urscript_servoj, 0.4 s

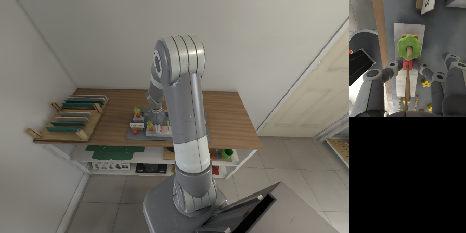R joints 18 24 8 121 -16 40 18, 503 -88 67, 0 0 -100, 82 -57 0, 21, tips 0 -23 175, 30 95 176, 0 21 178, -30 95 176. Torso joints 702. Base. Head -33 49. Camera 5 114 789, 55 -36 -75, -55 -84 0
servoj([0.3133, 0.4265, 0.1346, 2.1128, -0.2817, 0.7023, 0.3197])
rq_move(220)
set_thumb([0.000, -0.023, 0.175])
set_index([0.030, 0.095, 0.176])
set_middle([0.000, 0.021, 0.178])
set_ring([-0.030, 0.095, 0.176])
set_torso([0.702])
set_base([0.000, 0.000, 0.0000])
set_head([-0.5783, 0.8539])

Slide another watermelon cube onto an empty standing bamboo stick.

servoj([0.3134, 0.4251, 0.1347, 2.1141, -0.2814, 0.7010, 0.3196])
rq_move(218)
set_thumb([0.000, -0.025, 0.175])
set_index([0.030, 0.094, 0.176])
set_middle([0.000, 0.022, 0.178])
set_base([0.000, 0.000, -0.0004])
set_head([-0.5766, 0.8543])
